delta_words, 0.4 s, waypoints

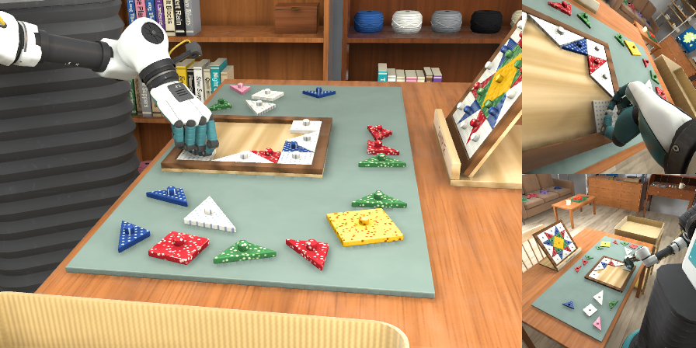R -127 395 1015, 0 100 0, 73 0 -68, 3, tips 18 32 106, 19 57 107, 7 44 64, -10 42 57, -21 41 52. Base. Camera 414, -1 39 92, 100 3 0

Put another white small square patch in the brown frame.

R left 1 down 1 near 1 tipaway 0 open 6t500495500i500504500m500500500r501499500l501499501 B500501500
